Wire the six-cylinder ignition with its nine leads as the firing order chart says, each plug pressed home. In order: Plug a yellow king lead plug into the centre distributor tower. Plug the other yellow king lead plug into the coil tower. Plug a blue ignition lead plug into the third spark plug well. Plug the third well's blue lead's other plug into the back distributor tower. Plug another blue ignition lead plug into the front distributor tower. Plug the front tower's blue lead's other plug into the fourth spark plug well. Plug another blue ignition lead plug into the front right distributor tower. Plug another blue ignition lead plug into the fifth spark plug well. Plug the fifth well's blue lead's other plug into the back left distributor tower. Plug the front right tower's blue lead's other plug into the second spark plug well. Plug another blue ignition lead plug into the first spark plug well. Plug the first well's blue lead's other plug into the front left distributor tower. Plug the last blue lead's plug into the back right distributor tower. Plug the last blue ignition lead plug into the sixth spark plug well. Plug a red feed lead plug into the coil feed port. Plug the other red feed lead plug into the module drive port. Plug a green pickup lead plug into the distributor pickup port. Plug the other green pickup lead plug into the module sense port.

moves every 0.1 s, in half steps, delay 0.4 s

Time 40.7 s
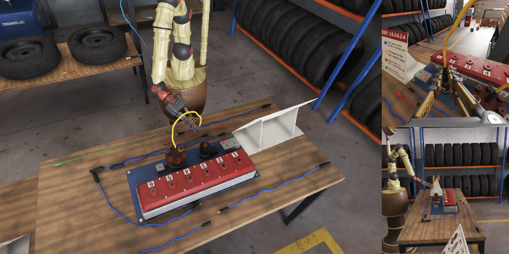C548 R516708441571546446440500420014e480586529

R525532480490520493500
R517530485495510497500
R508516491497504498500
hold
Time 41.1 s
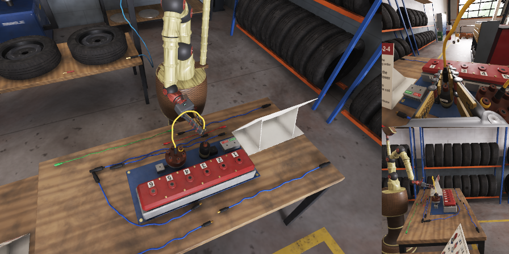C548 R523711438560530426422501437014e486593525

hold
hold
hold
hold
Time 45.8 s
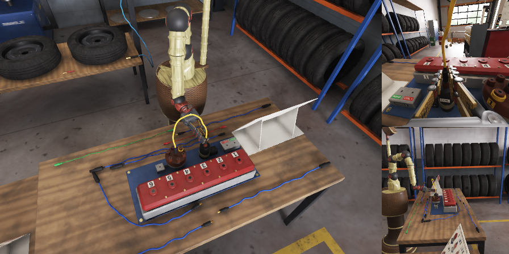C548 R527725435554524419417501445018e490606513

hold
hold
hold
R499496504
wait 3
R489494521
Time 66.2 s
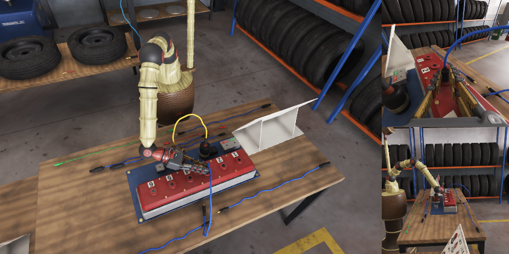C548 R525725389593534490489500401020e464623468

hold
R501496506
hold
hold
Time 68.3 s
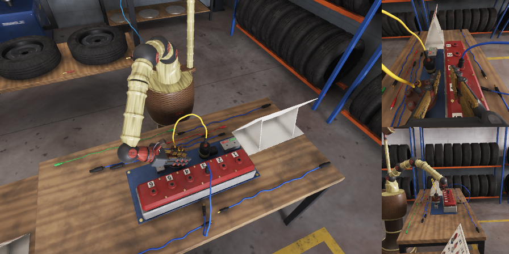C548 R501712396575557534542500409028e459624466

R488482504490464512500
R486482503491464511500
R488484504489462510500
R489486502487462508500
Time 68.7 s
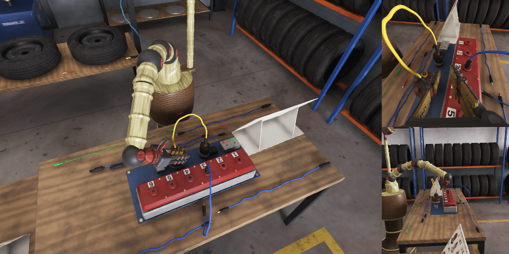C548 R499709396557566548564500423028e464628463

R489484502487462508500
R488484504487462508500
R487484501486462507500
R487484501485462505500
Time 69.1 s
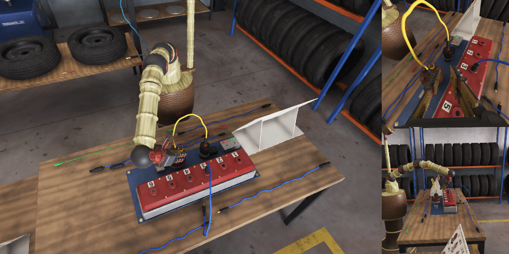C548 R496707396538574556582501443028e469631461

R486484500485462505500
R486484500485462505500
R488484500485462505500
R488484500484464502500
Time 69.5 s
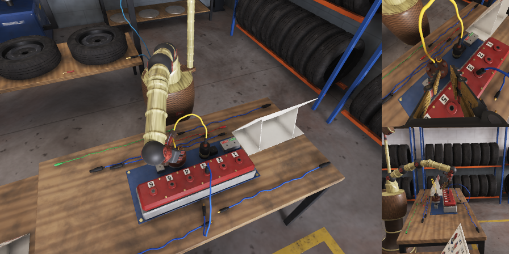C548 R493704395519581556594501467028e474630461

R487484501484464502500
R486484500486462500500
R487484498484462499500
R488486497484462499500
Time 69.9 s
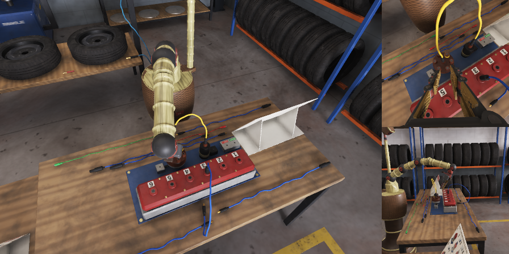C548 R490702394503587550600501493028e478625464

R488484497485462497500
R488484497486462496500
R487484498486464496500
R488484500486464496500
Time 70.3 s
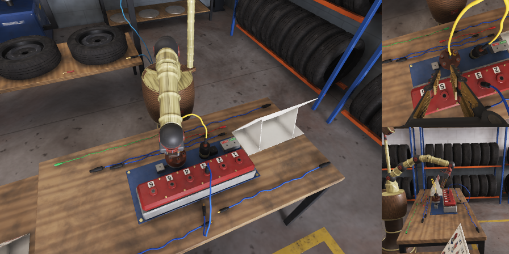C548 R487699393491591540598501519028e480616469

R489484498487466494500
R491486499490470493500
R491490499493478496500
R496492499495484497500
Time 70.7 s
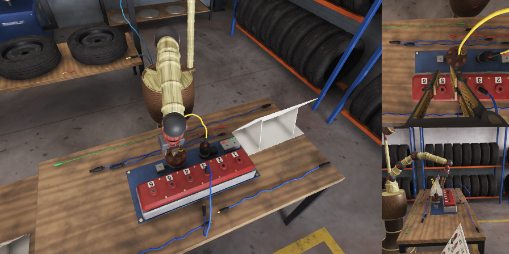C548 R484697392485595527589502545028e481607476

hold
hold
hold
hold
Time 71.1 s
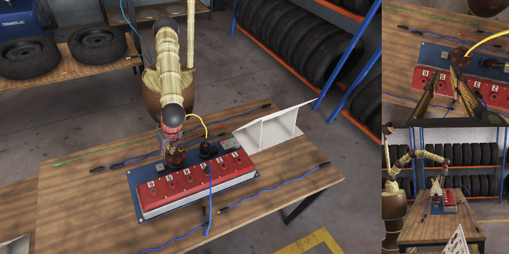C548 R482695391484597517578502562028e480601481

R499496504
hold
R499494504
hold
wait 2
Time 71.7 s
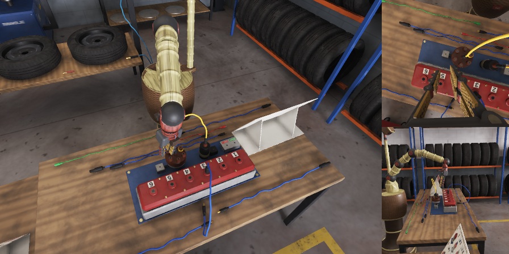C548 R482695391484598515576502565028e479600482

B500499500
B504492500
B510478500
B517464500
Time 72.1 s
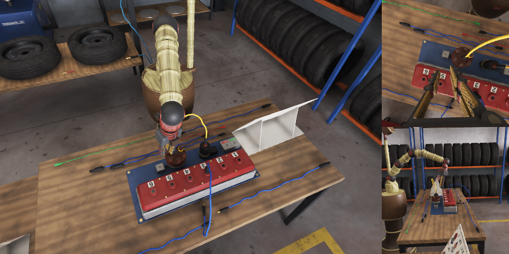C548 R482694391484598515576502565028e479600483

B521454500
B523452500
B520457500
B515468499
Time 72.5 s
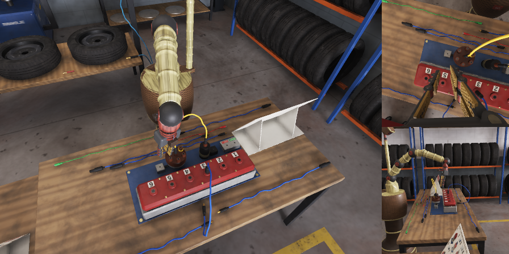C548 R479694387484598514576503565028e477600479

B508483499
hold
R506494509
hold
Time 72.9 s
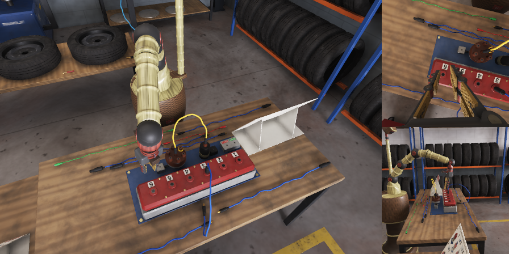C548 R465695369484598516576502565028e464600463

hold
R490506475500498500500
R489510455500496500500
R489516429500486500500
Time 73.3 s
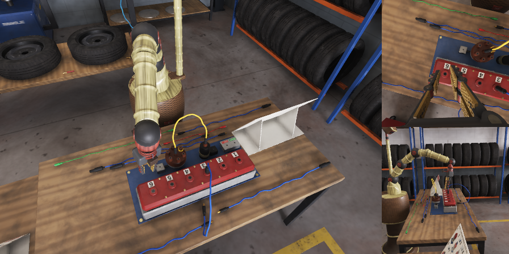C548 R465694369484598515576503565028e462599460

R492520409498472499500
R503516407498454499500
R511510417497442501500
R516506432496436499500
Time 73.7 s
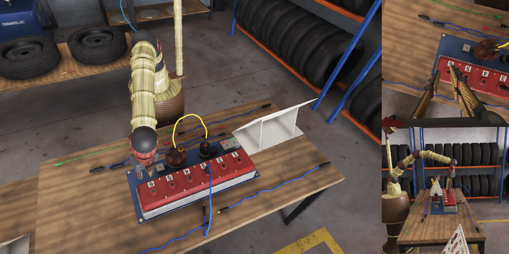C548 R462696362484598515575502567028e461604456

R513508439495434497500
R508514443494432494500
R503522447494432494500
R503530454497434493500
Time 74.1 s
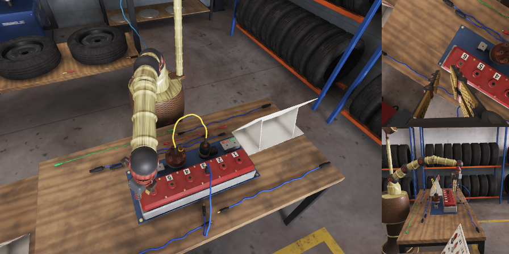C548 R463700342481598509549502587028e463622443

R503536462497434493500
R503546473498434492500
R504550483498434492500
R505556492500434493500
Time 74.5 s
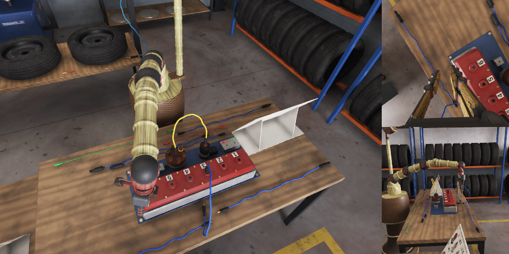C548 R464704330483599498503502600028e463633437

R505562496500434493500
R506570502503436492500
R507572504504436493500
R512572510504436493500
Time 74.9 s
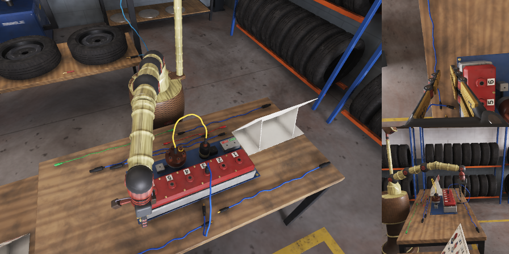C548 R465714324491599493458503591028e461639435

R522574517506436494500
R540568526508436495500
R561560535508438495500
R581540543508450495500
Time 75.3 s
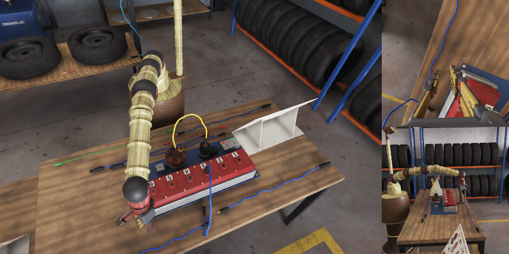C548 R466729323499600494422504562028e459644433

R594522547508464498500
R600502548508476498500
R602494549507484497500
R600486548506492499500
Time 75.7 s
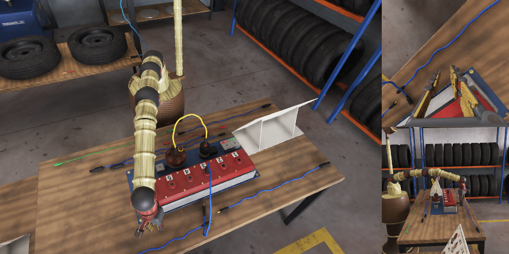C548 R476744328505600500403504523028e461653431

R600486548506496499500
R603492548506496499500
R599500545506496499500
R588514541506498499500
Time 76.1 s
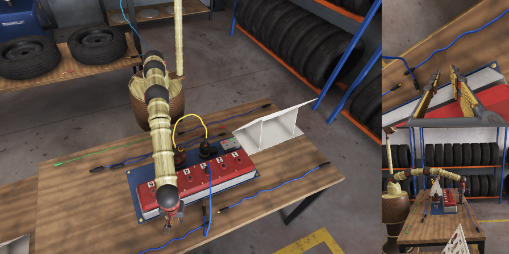C548 R496745337505600506400505507028e471651433

R570524531506498499500
R545532519
R522530510
R504518505
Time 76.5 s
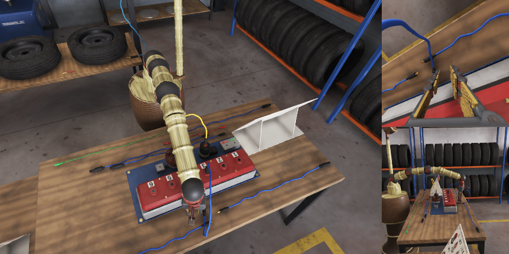C548 R517745345505599510400505505028e482649436

R498504506
hold
hold
hold
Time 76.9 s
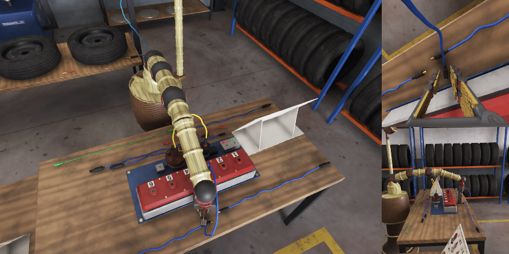C548 R526752348505599513400504504028e488656437

R491474503
R479450503
R457424500498502499500
R436420504
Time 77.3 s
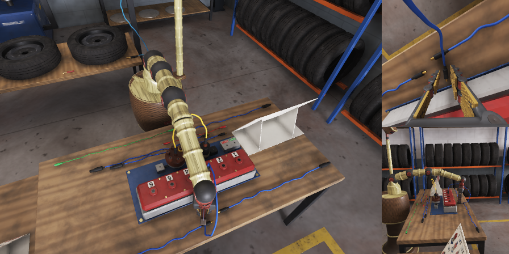C548 R526752348505599512400505504028e488656437

R422418502498502499500
R417426503500502500500
R415430502500504500500
R412432503
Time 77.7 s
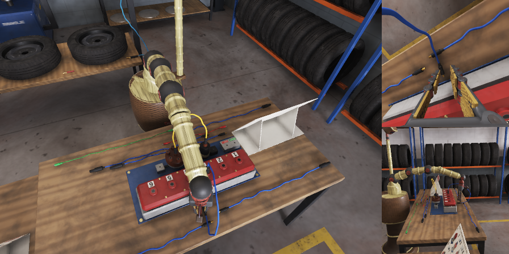C548 R520742348506599512400505505028e485648438

R413432505500504500500
R412432507500504500500
R419428511500506500500
R428424520500506500500
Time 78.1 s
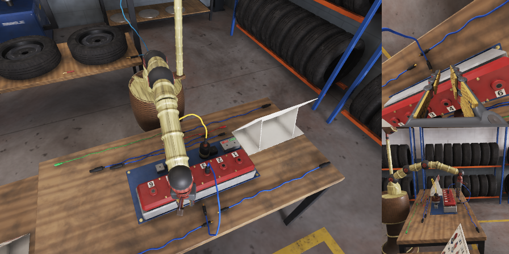C548 R503727348507599511400506507028e476633440

R452416533501510498500
R479414546502516497500
R517426551502516497500
R541446551504514498500
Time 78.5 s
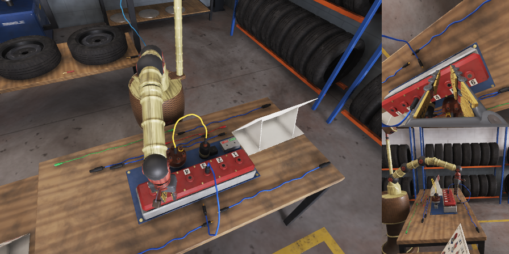C548 R486713349508599510401507510028e466622444

R548468541504510498500
R537482527504508498500
R519490515
hold
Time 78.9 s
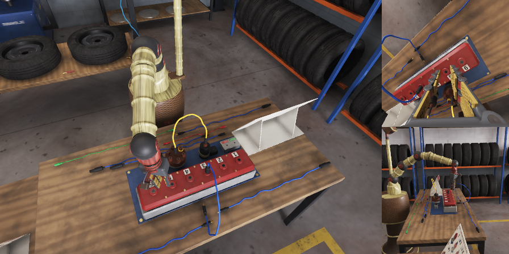C548 R483698358512599509403510520028e462608453

hold
hold
B500496500
B499484500
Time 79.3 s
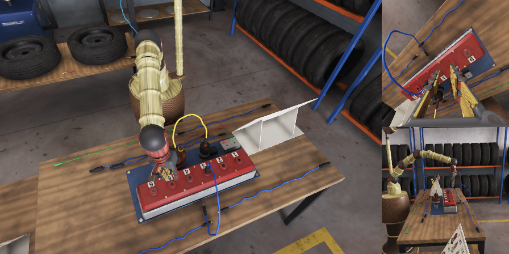C548 R490695362513599511404510525028e464604457

B499468500
B498456500
B498452500
B498455500
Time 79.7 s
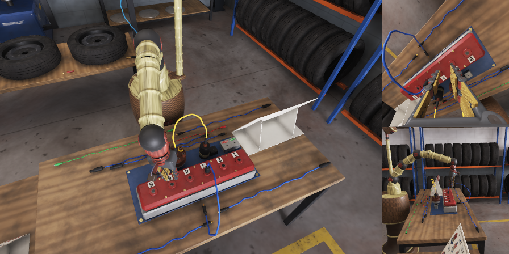C548 R489695362513599511404510525028e463604457

B499465500
B499481499
hold
hold
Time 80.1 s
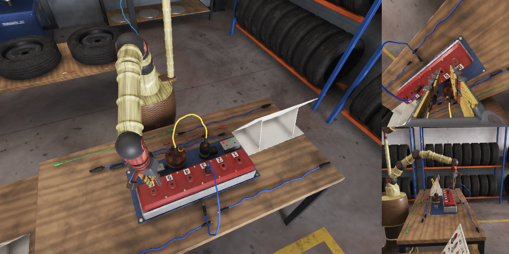C548 R472695354514598511404511525028e449604450

hold
hold
hold
hold
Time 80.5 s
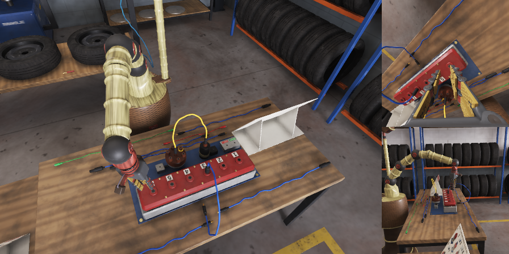C548 R467695351513598511404510525028e441603446

hold
hold
R510514488
R520534470497502501500
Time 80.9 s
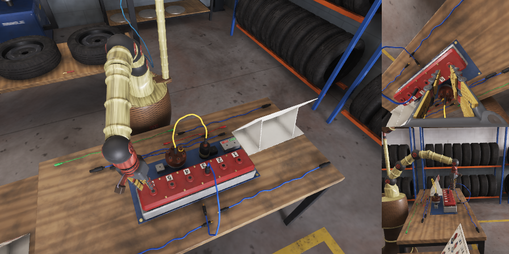C548 R466695351514598511404510525028e440604446

R536560452497500501500
R549570443497498498500
R552580446498494496500
R550584452498490496500
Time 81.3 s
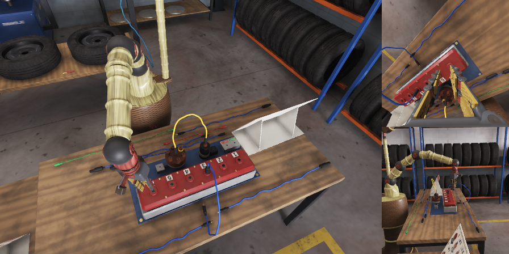C548 R467697349513599511404510525028e441605445

R548592467499486497500
R543598478502484497500
R536604492502482497500
R533604505502482497500
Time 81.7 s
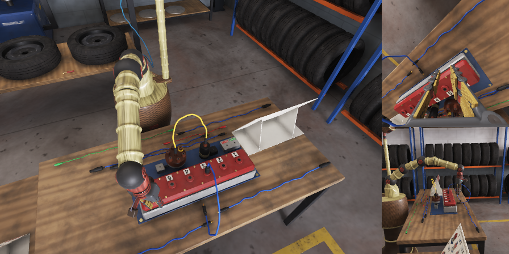C548 R477712338514598511403511522028e446621434

R548588522502484497500
R568566535502486497500
R590530544501488498500
R602500549501492498500
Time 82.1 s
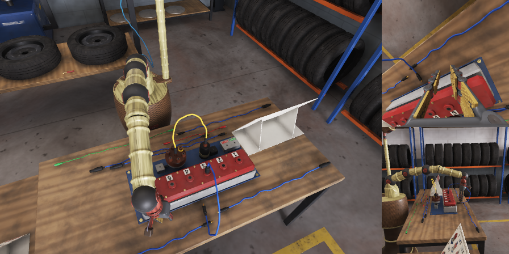C548 R485734333514598515401513511028e451644425

R603480550501494498500
R599480550501496498500
R589498543500496500500
R574518534
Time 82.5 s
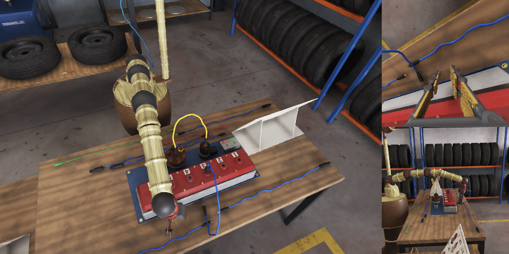C548 R500746339514597518401514502028e458653425

R546532521501498498500
R522530510
R502518504499500497500
hold
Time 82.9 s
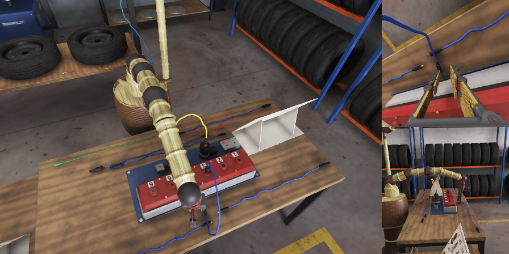C548 R520744348513597519401514499028e469650429

hold
R497496505
hold
R499502504498498503500
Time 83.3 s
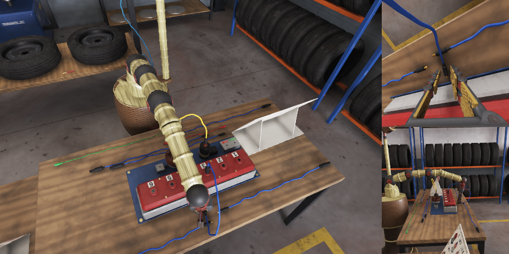C548 R525750349514597519401515498028e473656430

R499504504496494507500
R502506504496492507500
R501508503497492508500
R501508503496492509500
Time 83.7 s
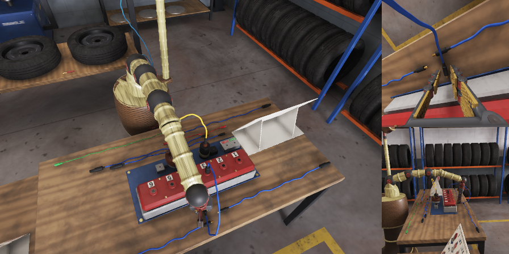C548 R525750349514597519401515498028e473655430

R501508503495492508500
R499506504496492507500
R498506506496492507500
R499508504495492508500
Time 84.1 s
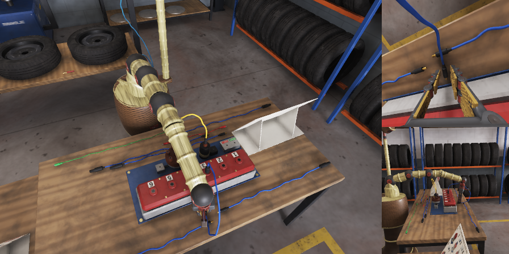C548 R526752349508598518401509492028e475659430

R502506504493492507500
R500506507
R498504511
R495506511500500500500
